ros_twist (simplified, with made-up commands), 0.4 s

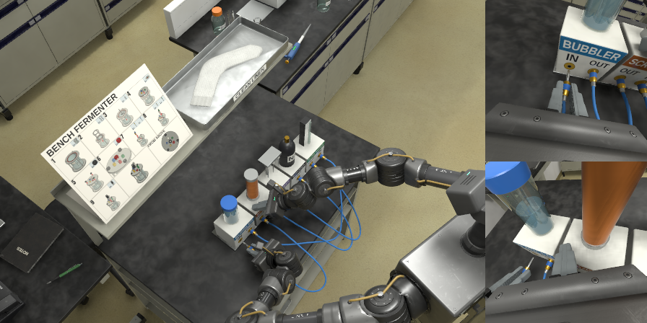R 645 248 130, 58 54 -61, 68 -73 0, 0. L 550 340 59, 78 18 -60, 22 -97 0, 13. Base. Camera -57 689 1659, 49 -28 -83, -58 -81 -7

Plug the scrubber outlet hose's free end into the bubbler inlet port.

right_twist: {linear: {x: 0.000, y: 0.000, z: 0.000}, angular: {x: 0.00, y: 0.00, z: 0.00}}
right_gripper: {position: 0.000}
left_twist: {linear: {x: 0.042, y: 0.011, z: 0.000}, angular: {x: -0.01, y: 0.02, z: 0.00}}
left_gripper: {position: 0.000}
cmd_vel: {linear: {x: 0.000, y: 0.000}, angular: {z: 0.000}}
